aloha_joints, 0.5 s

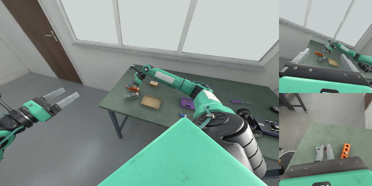R joints 42 57 -40 94 -86 62 -40, 654 -313 907, 36 62 -70, 86 -50 -1, 9. L joints 37 37 -31 131 -112 42 13, 522 41 1129, 44 -90 -7, -87 -44 22, 110. Torso joints 610. Camera 122 -48 1404, 59 -41 -70, -57 -82 0
[0.650, 0.650, -0.535, 2.282, -1.962, 0.741, 0.221, 1.00, 0.733, 0.991, -0.696, 1.645, -1.496, 1.074, -0.703, 0.08, 0.610]

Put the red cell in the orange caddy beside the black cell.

[0.650, 0.650, -0.535, 2.282, -1.962, 0.741, 0.221, 1.00, 0.713, 1.035, -0.708, 1.684, -1.741, 0.916, -0.307, 0.00, 0.610]
